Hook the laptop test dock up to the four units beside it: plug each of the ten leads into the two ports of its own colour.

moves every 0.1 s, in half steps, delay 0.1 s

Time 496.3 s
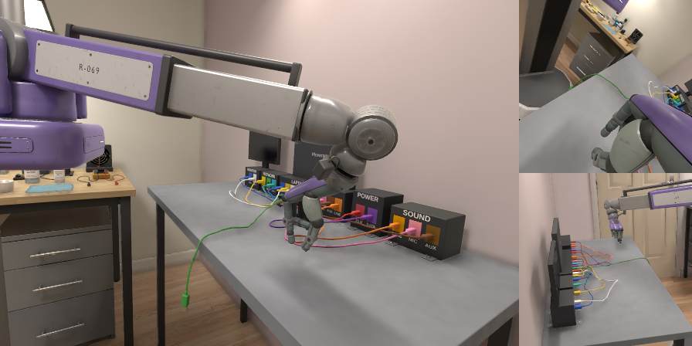C508 R517547369500600500437500578005t515530622i516565622m506536587r491531579l481533571e513492357

R496498502 B470546499
B468549499
B467550499
B468549499
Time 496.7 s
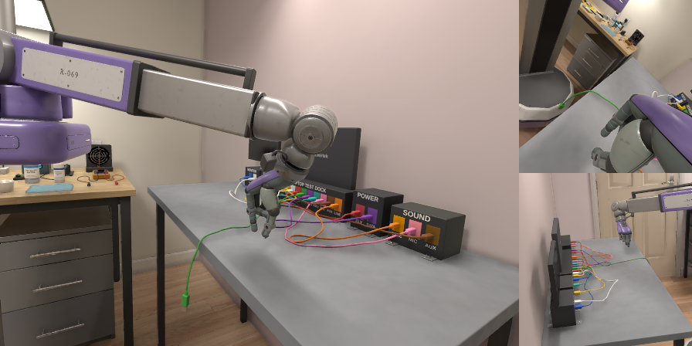C508 R498547383500600500438500578005t515530622i516565622m506536587r491531579l481533571e495492371

B470546500
B474540500
B479532499
B486522499
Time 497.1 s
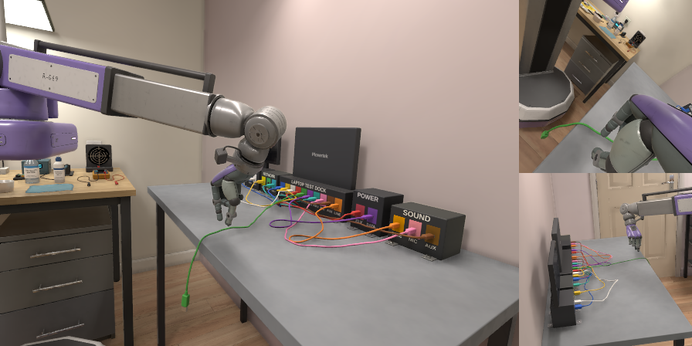C508 R479547398500600500438500578005t515530622i516565622m506536587r491531579l481533571e476492385

B493512500
hold
hold
hold
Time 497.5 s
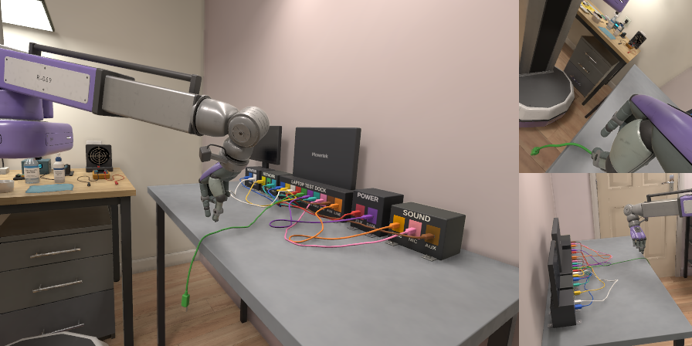C508 R473547402500600500438500578005t515530622i516565622m506536587r491531579l481533571e470492390

hold
hold
R493504493503500495500
R485510483509500489500
